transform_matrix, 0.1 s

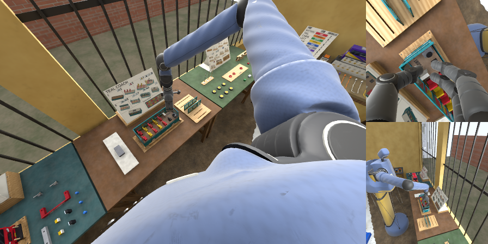R 712 -231 183, -6 3 -100, -92 39 7, 15, tips 0 -19 177, 15 18 178, -15 18 178. Base. Head -27 56. Camera 121 -39 916, 49 -25 -84, -46 -89 0
matrix: -0.389 -0.919 -0.062 0.712 -0.921 0.388 0.029 -0.231 -0.002 0.068 -0.998 0.183; gripper: 0.015; thumb: 0.000 -0.019 0.177; index: 0.015 0.018 0.178; middle: -0.015 0.018 0.178
base: 0.000 0.000 0.000
head: -0.479 0.986

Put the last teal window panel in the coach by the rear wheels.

matrix: -0.223 -0.973 -0.062 0.727 -0.975 0.223 0.007 -0.291 0.007 0.063 -0.998 0.179
